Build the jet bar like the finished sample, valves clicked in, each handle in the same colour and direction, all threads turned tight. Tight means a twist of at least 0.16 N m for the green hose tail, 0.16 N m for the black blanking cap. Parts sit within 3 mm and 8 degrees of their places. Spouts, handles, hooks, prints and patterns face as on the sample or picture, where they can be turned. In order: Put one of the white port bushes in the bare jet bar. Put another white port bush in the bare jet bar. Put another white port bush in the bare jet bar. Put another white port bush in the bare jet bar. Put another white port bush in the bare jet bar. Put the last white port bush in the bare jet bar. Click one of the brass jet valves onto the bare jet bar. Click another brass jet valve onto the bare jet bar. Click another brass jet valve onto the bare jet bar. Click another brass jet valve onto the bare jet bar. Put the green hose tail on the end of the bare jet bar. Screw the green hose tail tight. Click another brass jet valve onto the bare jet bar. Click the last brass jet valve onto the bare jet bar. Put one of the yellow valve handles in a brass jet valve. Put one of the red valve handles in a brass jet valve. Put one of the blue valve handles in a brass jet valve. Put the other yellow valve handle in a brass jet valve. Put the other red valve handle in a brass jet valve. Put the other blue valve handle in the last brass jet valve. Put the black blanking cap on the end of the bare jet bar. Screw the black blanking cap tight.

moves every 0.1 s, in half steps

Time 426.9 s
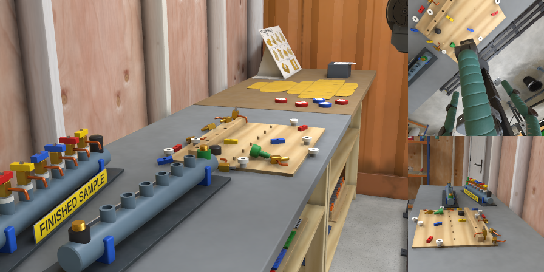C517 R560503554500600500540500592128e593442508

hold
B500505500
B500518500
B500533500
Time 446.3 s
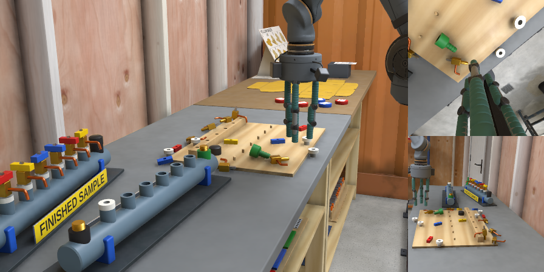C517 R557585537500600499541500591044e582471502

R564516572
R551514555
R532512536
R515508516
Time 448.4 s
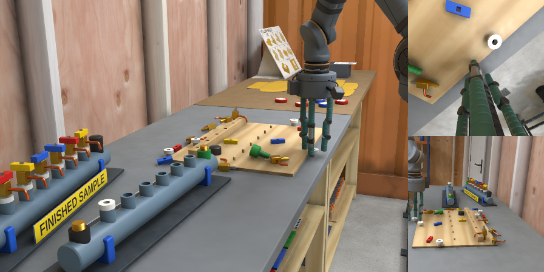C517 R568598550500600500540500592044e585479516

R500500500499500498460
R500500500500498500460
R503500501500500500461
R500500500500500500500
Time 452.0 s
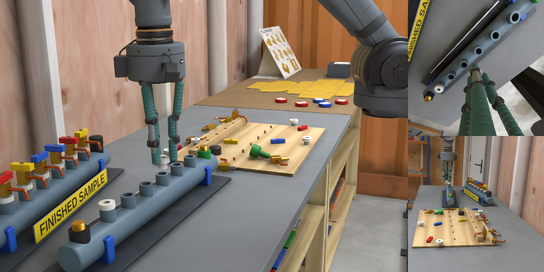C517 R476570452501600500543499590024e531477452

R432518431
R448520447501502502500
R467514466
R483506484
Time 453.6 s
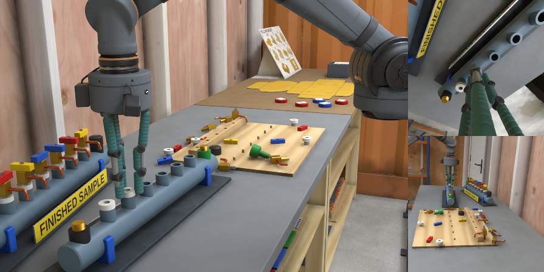C517 R464580439499600500544500590024e519487443

R500526500
hold
hold
R500518500
R500512500
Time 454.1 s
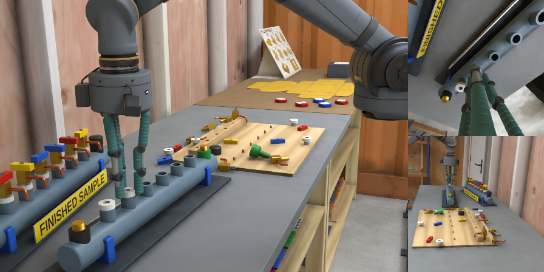C517 R464580439499600500544500590024e519487444

R500504500
R500498500
hold
R500496500
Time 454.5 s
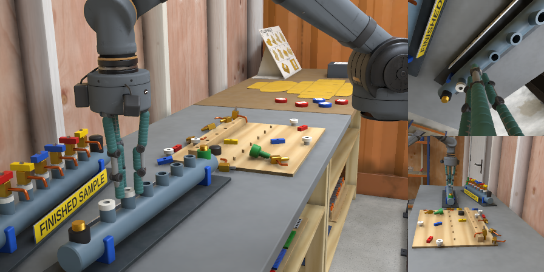C517 R464580439500600500544500590024e520487443

hold
hold
R500496500500500500512
hold
hold
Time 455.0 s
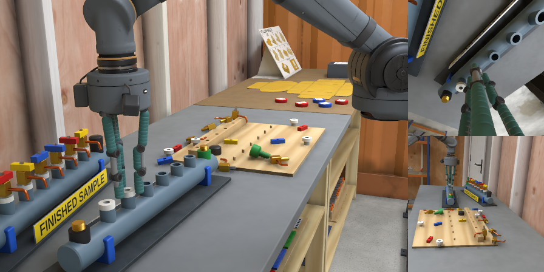C517 R464580439500600500544500590029e519487443

hold
R500502500
hold
hold
hold
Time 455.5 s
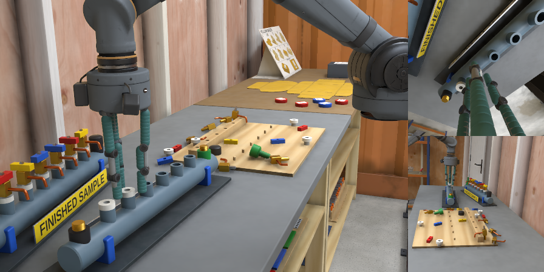C517 R464580439500600500544500590036e519487443

R506482506
R514462519500500500508
R535458546
R555466569
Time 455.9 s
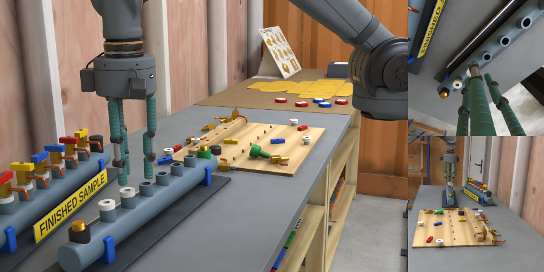C517 R468573444500600501544499590044e524482447

R564476578
R565484580
R565494580499498498500
R567500582
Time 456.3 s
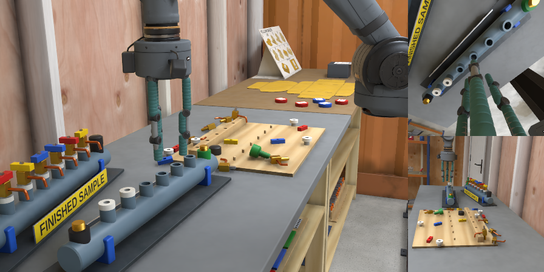C517 R482570461500600500543500590044e537474457

R568504584
R565506582
R565510580
R565512580
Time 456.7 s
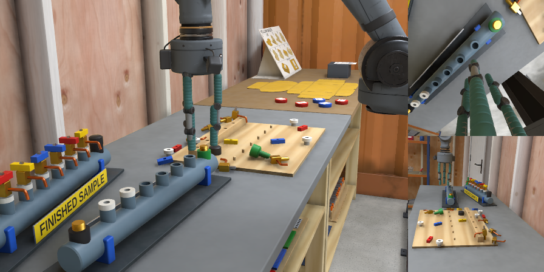C517 R496571480500600500543500590044e547470468

R565512582
R565512582500498500500
R567512582e543498550
R567512582e541500550
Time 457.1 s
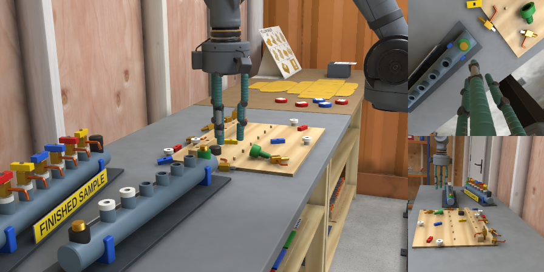C517 R511574498500600500542500591044e557469478

R565512580
R563512581
R565514580
R567514582502498499500
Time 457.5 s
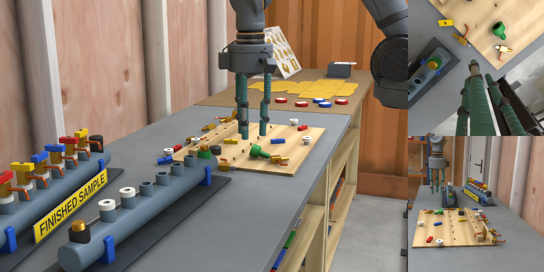C517 R525577516500600499542501591044e565469488

R565512582
R565510580
R565512582
R565512582
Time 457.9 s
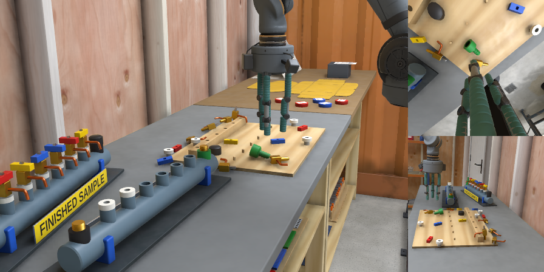C517 R539579534500600500541500591044e572471499

R565514582500498500500
R565512582
R565512582
R565514580
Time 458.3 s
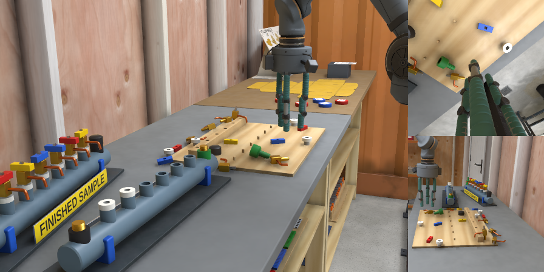C517 R554582552500600499540501591044e580476511

R565514580
R562514577
R548514560
R531514539502498499500
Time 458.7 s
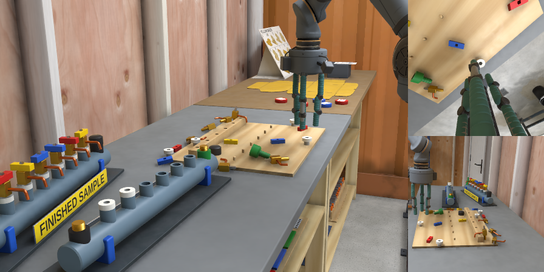C517 R567585568500600499540501591044e586483521

R514508519
hold
hold
R500500500
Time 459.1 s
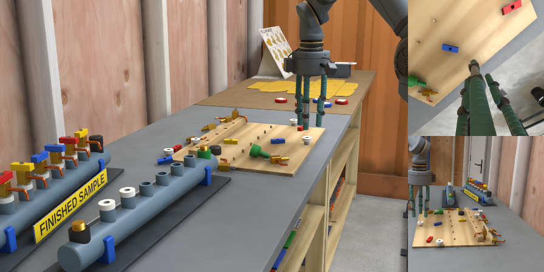C517 R569586571500600499540501592044e587484523

hold
hold
R498512501
R496526501
R496532499
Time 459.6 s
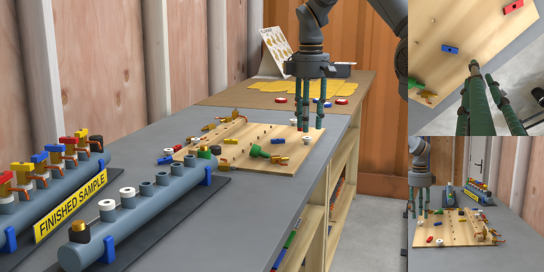C517 R569589571500600500540500592044e587485524

R498532501502498499500
R500528500
R500522500
hold
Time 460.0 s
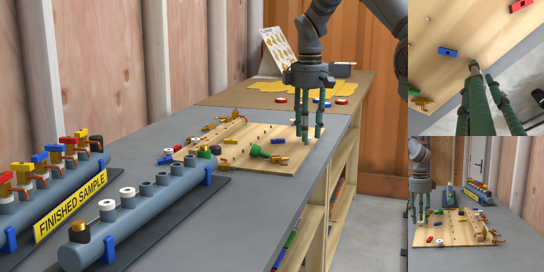C517 R568595571500600500539500592044e586488526

R500502500
hold
R500500500500500500460
R500500500500500500460
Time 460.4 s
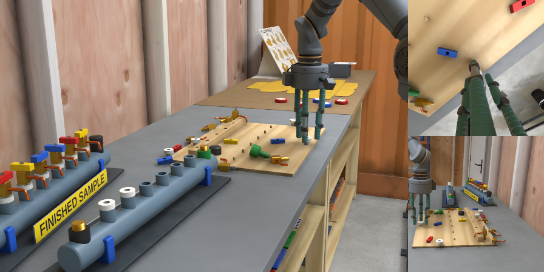C517 R568596571500600500539500592041e586488526

R500500500500500500460
R500500500500500500462
hold
hold
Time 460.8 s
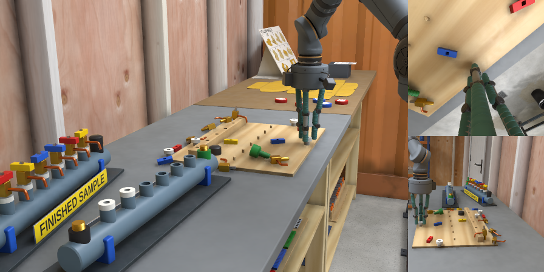C517 R568596571500600500539500592025e586488526

hold
hold
hold
hold
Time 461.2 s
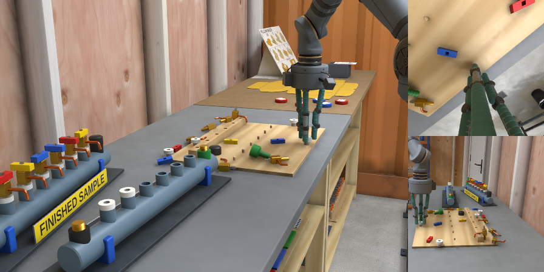C517 R568596571500600500539500592024e586488526

R497478497
R491458490
R470458463
R449470436
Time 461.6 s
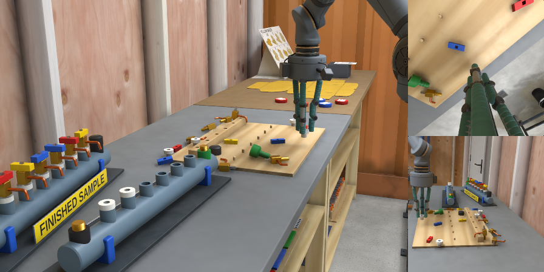C517 R564588566500600501539499592024e585483521

R434478424499502498500
R433482418
R435484420
R435484420
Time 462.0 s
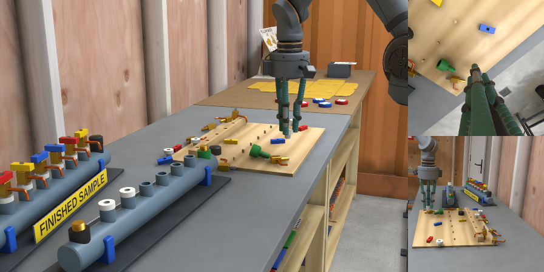C517 R549584548501600501540499592024e577476509

R433484420498502501500
R433484420
R433484420e472488456
R433484420498500501500
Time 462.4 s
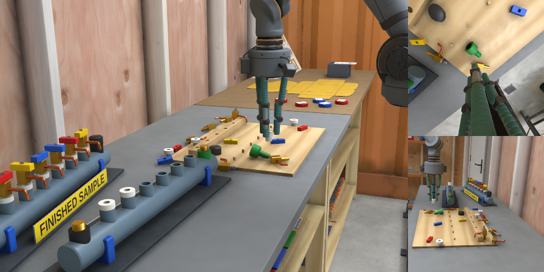C517 R535581530501600501541499591024e569472498

R435484420
R433484420498502501500
R431484421
R433484420
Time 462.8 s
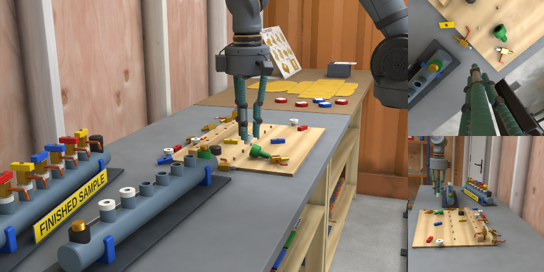C517 R520577512501600500542499591024e562470488

R433486420
R433486420
R434484422
R434484422498502501500
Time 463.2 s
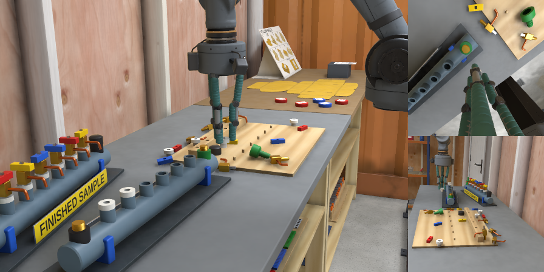C517 R505573495501600500542499591024e554470477

R435484420
R433486420
R433488420
R433490420501502502500
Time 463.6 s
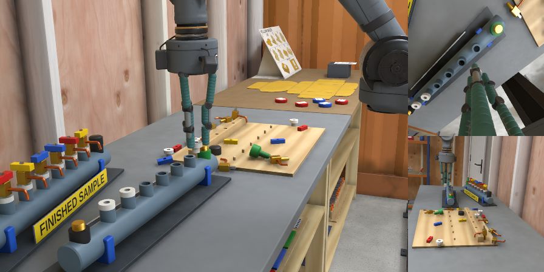C517 R491570477501600500543500590024e544472468

R433494420
R433500420
R433510420
R437520425
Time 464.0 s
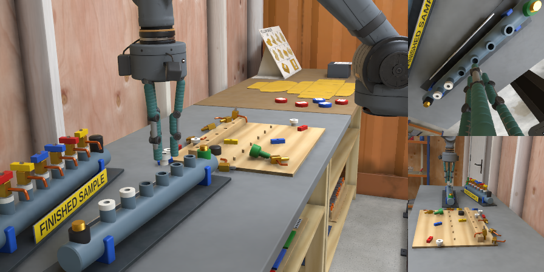C517 R476571459501600500543499590024e533476457

R451520444
R468514466
R486506483
R496502495
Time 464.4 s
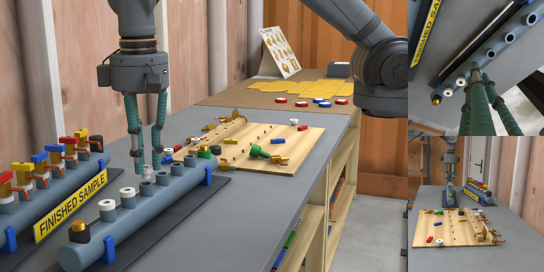C517 R470574452500600500543500590024e526481452

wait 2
R500500500
hold
R498506501
R496512501501500497500
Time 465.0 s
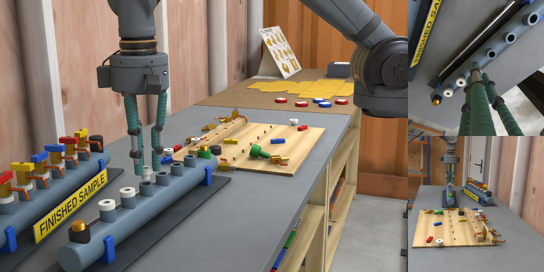C517 R470575452500600500543500590024e526481452

R498520501
R500524500
R500526500
R500526500
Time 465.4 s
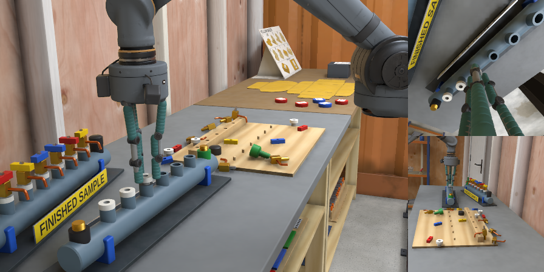C517 R470579452500600501543499590024e524483452

R500530500
R500532500
R500528500
hold
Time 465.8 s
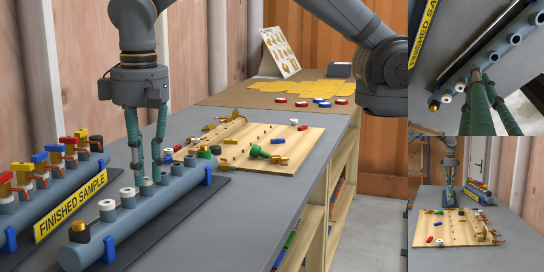C517 R470580452500600501543500590024e524483452

hold
R500518500
R500510500
R500504500
R500498500
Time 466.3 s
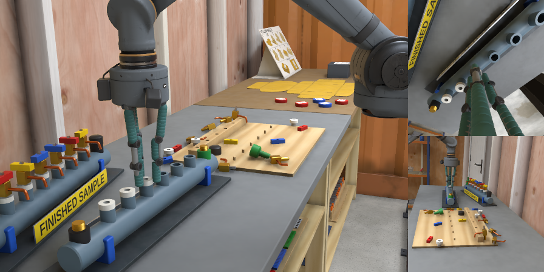C517 R470580452500600501543499590024e524483452

hold
R500496500
hold
hold
R500496500500500500512
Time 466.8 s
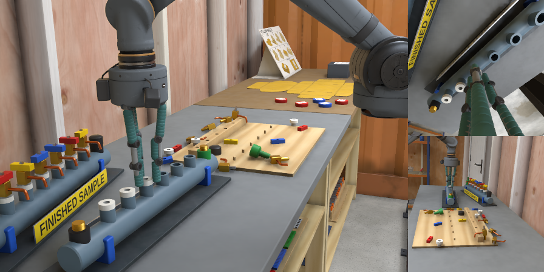C517 R470580452501600501543499590024e524483452

hold
hold
hold
hold
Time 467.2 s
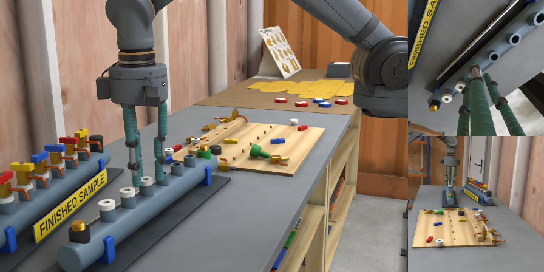C517 R470579452501600501543499590037e524483452

hold
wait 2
R504482507
R513464521500500500508
R531466551
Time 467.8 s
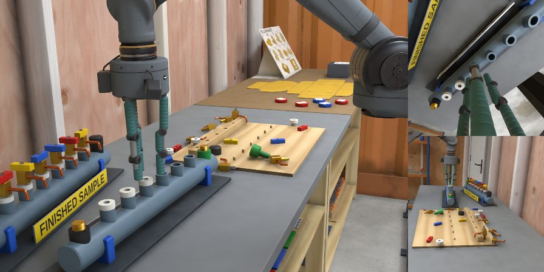C517 R471575454501600501543499590037e526481453

R549482577
R555494590
R557498589
R557498589
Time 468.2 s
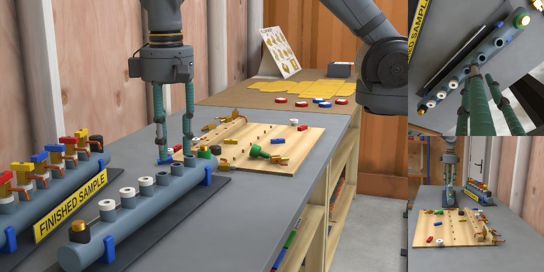C517 R483573472500600500543499590044e536476464

R558498591500498500500
R558498591
R558500591
R555502590
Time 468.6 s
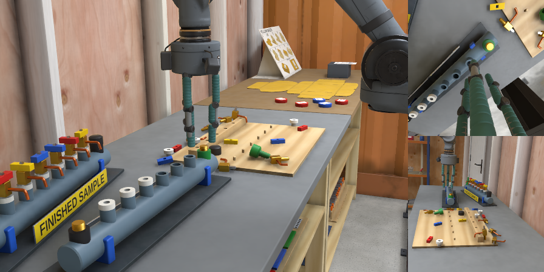C517 R495573492500600500542500591044e545473475

R555504590
R555508590501500497500
R553516584
R537524560
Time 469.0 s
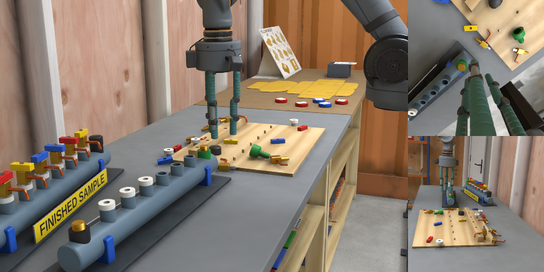C517 R507575512501600500542499591045e552473485

R521528533500498500500
R509518514
R503506503
hold
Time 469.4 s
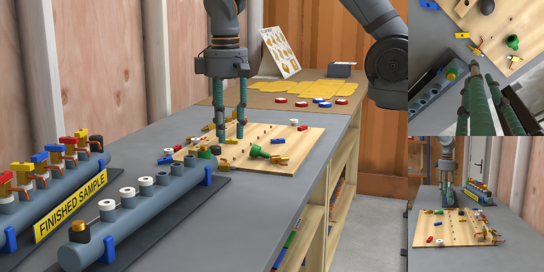C517 R510579517501600500541500591044e552475489

R500500500
hold
hold
B500496500
B500486500
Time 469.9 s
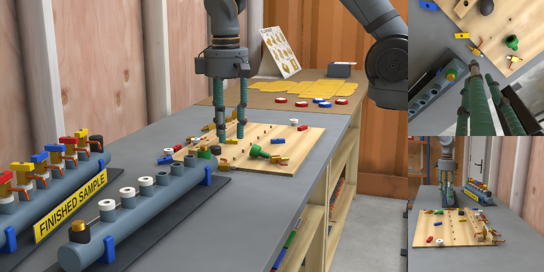C517 R510579517501600500541499591044e552475489

B500472500
B500458500
B500448500
B500443500
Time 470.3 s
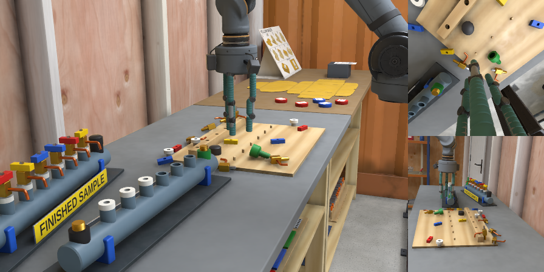C517 R518579535501600500541499591044e559475505

B500442501
B500445501
B500452500
B500463500
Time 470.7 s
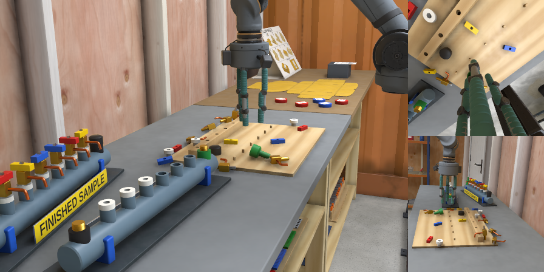C517 R528579557501600500541500591044e569475527

B500477500
B500491500
hold
hold
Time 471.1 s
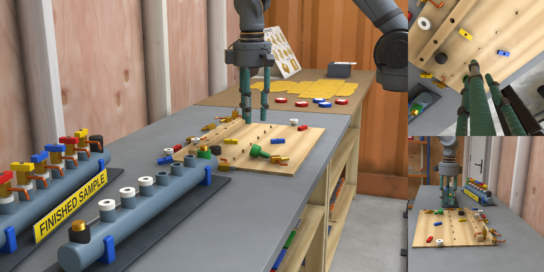C517 R529579560501600500541500591044e571475533

hold
hold
hold
hold
hold
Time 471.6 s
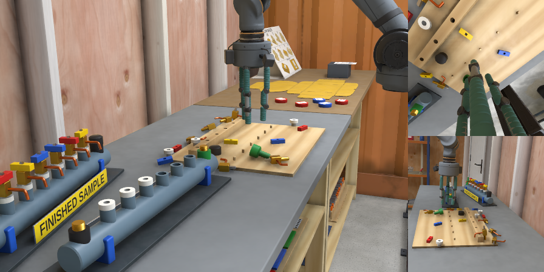C517 R529579560501600500541499591044e571475532

R513496521
R528492544
R542496567
R550504579
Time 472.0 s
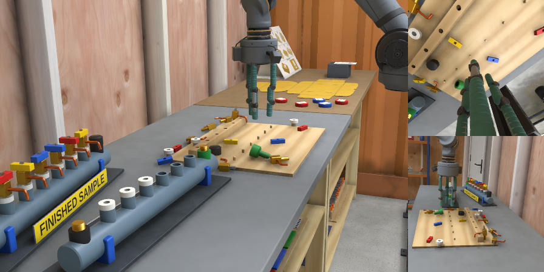C517 R536578571501600500541500591044e575475537

R553508584
R554510586500498500500
R553510584
R551512585
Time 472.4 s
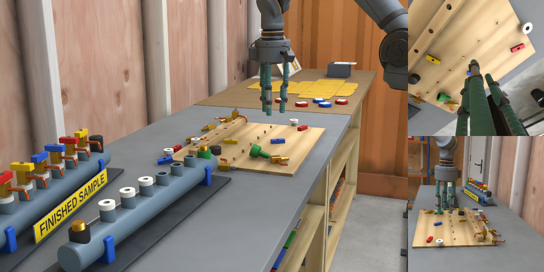C517 R547580590501600499540500591044e581479549

R551512585
R551512585
R553512584502500499500
R553512584
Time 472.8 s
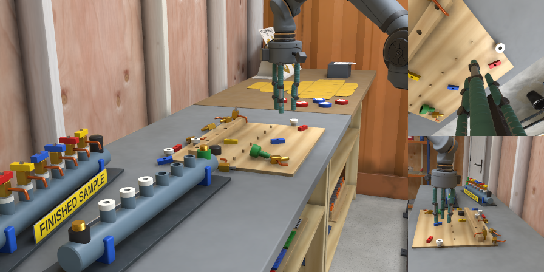C517 R559583608501600499540500592044e586486561

R551512585
R550514579
R537514560
R523512539
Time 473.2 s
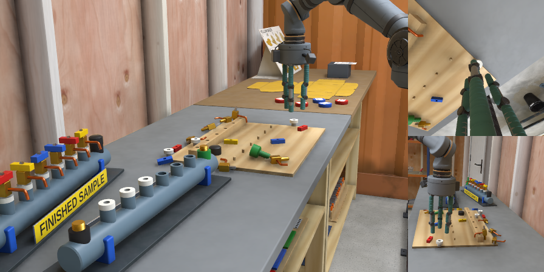C517 R568586623501600499540500591044e592496571

R510506520502498499500
R502502508
hold
hold
hold
